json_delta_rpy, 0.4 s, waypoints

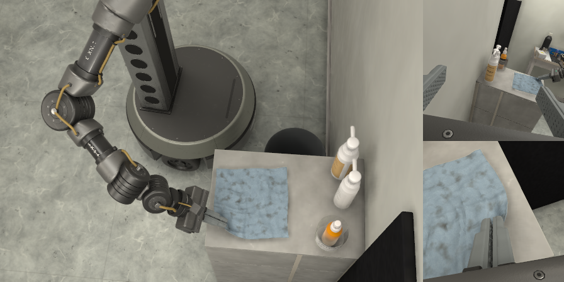R 302 -675 37, 77 -3 -64, -4 -100 0, 2. L 450 38 361, 34 -93 -13, -94 -34 -1, 110. Camera 439 -1023 1404, -14 38 -91, 98 20 -7

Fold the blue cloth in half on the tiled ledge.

{"right": {"position": {"x": 23.9, "y": 59.8, "z": 43.4}, "rotation": {"roll": 0.4, "pitch": 0.0, "yaw": 3.3}, "grip": 0.01}, "left": {"position": {"x": 0.0, "y": 0.9, "z": -0.1}}}
